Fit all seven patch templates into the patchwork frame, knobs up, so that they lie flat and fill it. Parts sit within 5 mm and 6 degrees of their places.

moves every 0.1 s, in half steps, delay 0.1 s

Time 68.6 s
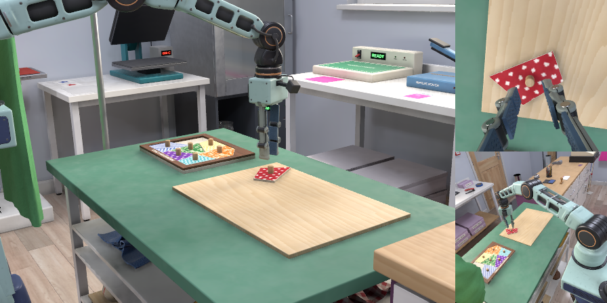C516 R525602595500600500446500416035e446504570

hold
R500500500
hold
hold
R499518502
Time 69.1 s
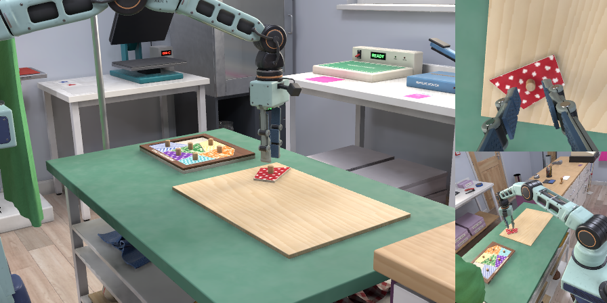C516 R525603595500600500446500416035e446504570

R499536502
R499540502
R502528501500500500465
R500516500
hold
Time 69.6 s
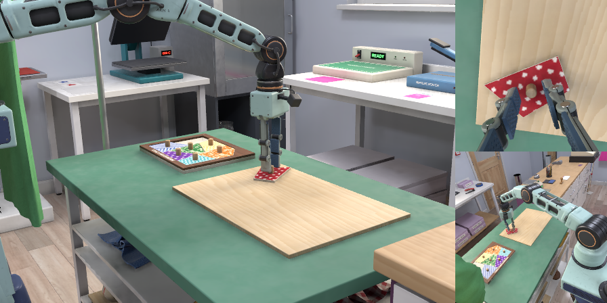C516 R525611595500600500446500416030e447510571

R500500500
hold
hold
hold
hold
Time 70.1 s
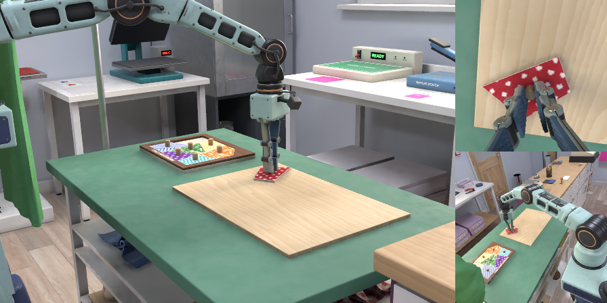C516 R525611595500600500446500416013e447510571

R500478500
R499458504500496500500
R489448517500484500500
R475450538502468501500
R461464560500448500500
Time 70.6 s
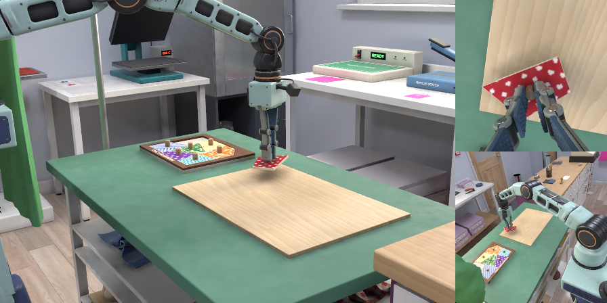C516 R523601599501600500457501410013e445500572

R450480577499434502500e482464521
R444492588499426502500
R446498589500424500500
R443500590502424501500
R444500586501426503500
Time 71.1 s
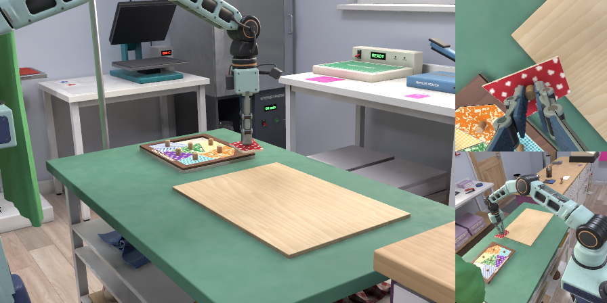C516 R508598622501600500524500403013e440493579

R446500589502424501500
R444500588500424500500
R444500586500424500500
R445500584500426500500
R444500588502424501500
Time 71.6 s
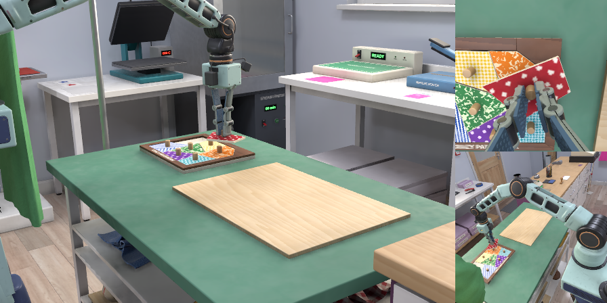C516 R492598646501600500582499443013e436493589

R443500590502424501500
R444500588501424498500
R446502587501426498500
R446504587500426500500
R448512581500430500500
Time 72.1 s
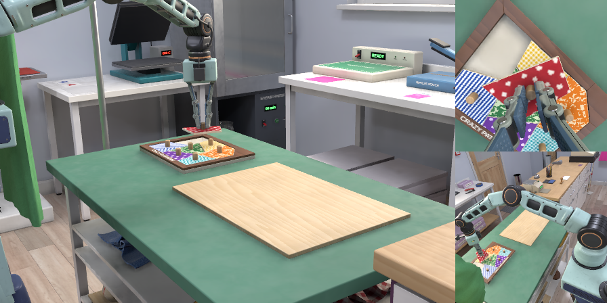C516 R477599670501600500599499512013e430499602

R459522564501444498500
R473528543503462499500
R488532521502482501500
R495532507500494500500
R500520500
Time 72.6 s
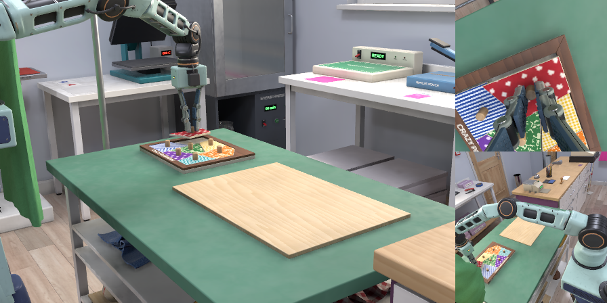C516 R470606681501600500591499543013e427508609

hold
hold
R500500500
hold
R500506500
R500510500e504508495
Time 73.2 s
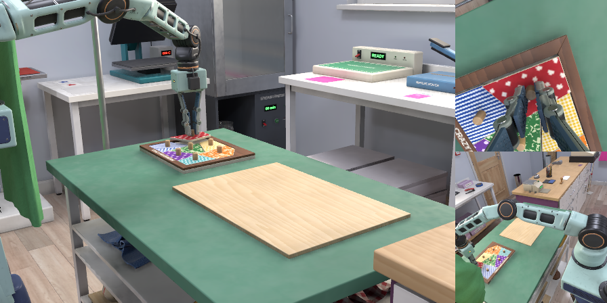C516 R470607681501600501591499542013e427509609

R500512500
R500514500
R500512500
R500508500501500498500
R500504500
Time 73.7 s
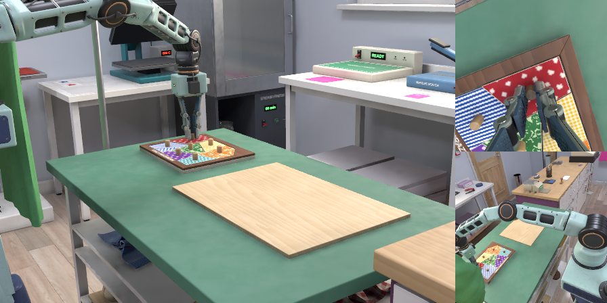C516 R470611681501600501591498542013e428511609

hold
hold
R500502500500500500521
hold
hold
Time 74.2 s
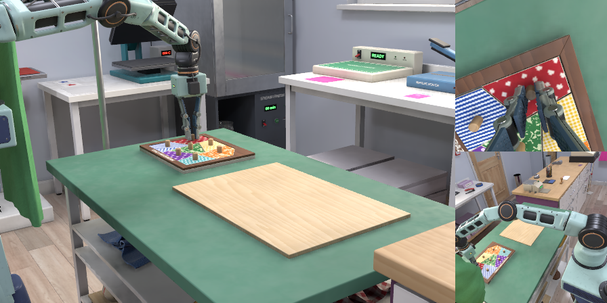C516 R470611681502600501591498542014e428511609

hold
hold
hold
R500488500
R500468500
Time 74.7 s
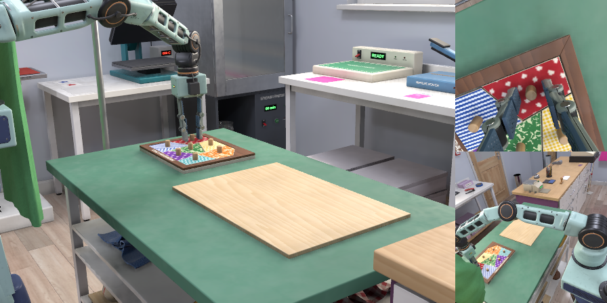C516 R470611681502600501591498542035e428510609

R496444494
R488426487
R477418475
R463420456
R450428441
